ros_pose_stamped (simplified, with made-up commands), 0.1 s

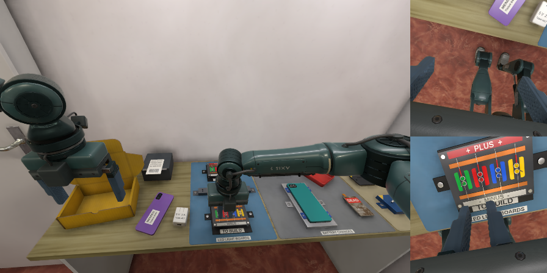R 418 -85 66, 1 -1 -100, 0 -100 1, 21. L 352 222 258, 0 0 -100, 0 -100 0, 110. Base. Camera 119 -5 538, 85 -5 -52, -6 -100 0
right_pose: {position: {x: 0.4183, y: -0.0852, z: 0.0662}, orientation: {x: 1.000, y: 0.001, z: 0.004, w: 0.004}}
right_gripper: {position: 0.0210}
left_pose: {position: {x: 0.3523, y: 0.2222, z: 0.2581}, orientation: {x: 1.000, y: 0.000, z: 0.000, w: 0.000}}
left_gripper: {position: 0.1100}
base: {forward: 0.0000, left: 0.0000, turn_left: 0.000}

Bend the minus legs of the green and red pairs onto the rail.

right_pose: {position: {x: 0.4205, y: -0.0970, z: 0.1006}, orientation: {x: 1.000, y: 0.004, z: 0.002, w: 0.004}}
right_gripper: {position: 0.0601}
base: {forward: -0.0001, left: -0.0002, turn_left: 0.000}
